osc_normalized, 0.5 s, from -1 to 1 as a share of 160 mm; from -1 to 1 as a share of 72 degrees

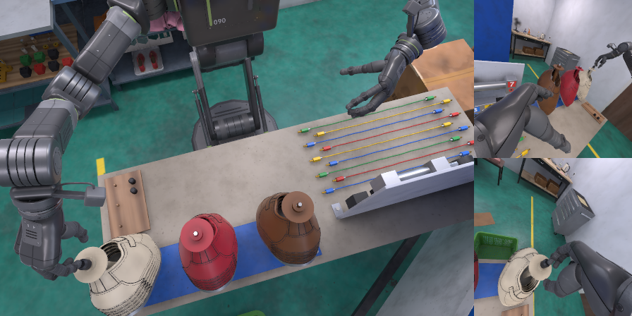R 617 -454 419, 1 0 -100, 86 -50 1, 30, tips 15 24 125, 24 69 126, 7 69 126, -10 40 66, -21 39 60. L 391 216 378, -19 -83 -53, -96 26 -7, 96, tips 16 12 123, 21 -102 125, 3 -106 126, -13 -107 122, -27 -102 104. Base. Camera 745 -155 993, -37 8 -92, 26 97 -2

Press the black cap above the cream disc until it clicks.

[-0.016, 0.009, -0.152, -0.001, -0.002, 0.000, 0.37, 0.000, 0.000, 0.000, 0.000, 0.000, 0.000, 0.000, 0.000, 0.000, 0.000, 0.000, 0.000, 0.000, 0.000, 0.000, -0.015, 0.010, 0.004, -0.002, -0.001, 0.000, -1.00, 0.000, 0.000, 0.000, 0.000, 0.000, 0.000, 0.000, 0.000, 0.000, 0.000, 0.000, 0.000, 0.000, 0.000, 0.000, 0.000, 0.000, 0.000]
